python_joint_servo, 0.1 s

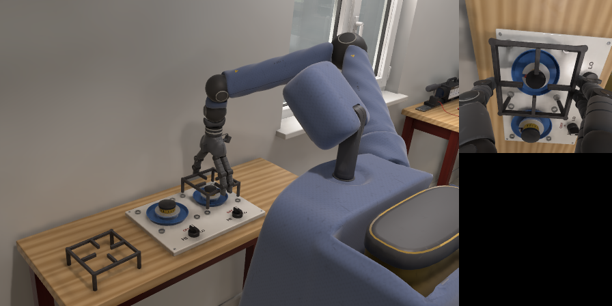R joints 125 38 -128 108 -67 20 -26, 751 -255 80, 1 0 -100, -100 -2 -1, 146, tips 0 -85 177, 15 84 178, -15 83 178. Torso joints 623. Base. Camera -396 716 871, 67 -62 -41, -66 -75 6
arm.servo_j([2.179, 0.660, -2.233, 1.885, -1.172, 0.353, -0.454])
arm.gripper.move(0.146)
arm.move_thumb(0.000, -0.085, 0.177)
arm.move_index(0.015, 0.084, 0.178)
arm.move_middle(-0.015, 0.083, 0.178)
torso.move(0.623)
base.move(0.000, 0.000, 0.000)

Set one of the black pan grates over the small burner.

arm.servo_j([2.177, 0.661, -2.232, 1.885, -1.172, 0.352, -0.451])
arm.gripper.move(0.131)
arm.move_thumb(0.000, -0.057, 0.182)
arm.move_index(0.015, 0.061, 0.182)
arm.move_middle(-0.015, 0.061, 0.182)
